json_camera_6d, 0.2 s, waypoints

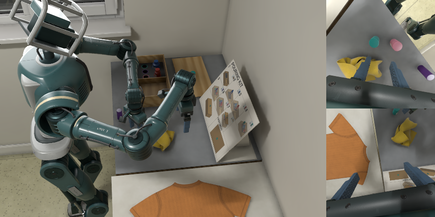R 77 40 1493, -1 69 72, -20 -71 68, 110. L -125 92 1734, -1 70 72, -66 -54 52, 47. Base. Camera 1421, 1 -69 -72
{"right": {"position": [0.077, 0.040, 1.493], "rotation": [-0.979, 0.139, -0.150, -0.204, -0.707, 0.677], "gripper": 0.110}, "left": {"position": [-0.125, 0.092, 1.734], "rotation": [-0.748, 0.470, -0.469, -0.664, -0.542, 0.515], "gripper": 0.047}, "base": [0.000, 0.000, 0.000]}

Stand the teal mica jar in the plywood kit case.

{"right": {"position": [0.077, 0.040, 1.494], "rotation": [-0.979, 0.139, -0.150, -0.204, -0.707, 0.677], "gripper": 0.110}, "left": {"position": [-0.133, 0.123, 1.718], "rotation": [-0.730, 0.484, -0.483, -0.683, -0.529, 0.503], "gripper": 0.047}, "base": [0.000, 0.000, 0.000]}
